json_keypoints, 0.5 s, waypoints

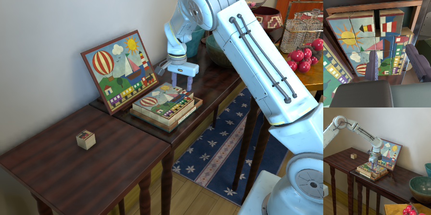R 570 -243 92, -1 1 -100, -99 -12 1, 49. Base. Camera 104 513 595, 47 -68 -57, -82 -58 1
{"arm": {"points": [570.4, -244.1, 211.6, 603.6, -239.5, 91.3, 535.6, -247.5, 91.8]}, "base": [0.0, 0.0, 0.000]}

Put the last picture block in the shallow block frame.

{"arm": {"points": [606.4, -107.4, 211.8, 632.4, -86.2, 91.6, 578.6, -128.7, 92.0]}, "base": [0.1, 0.0, 0.000]}
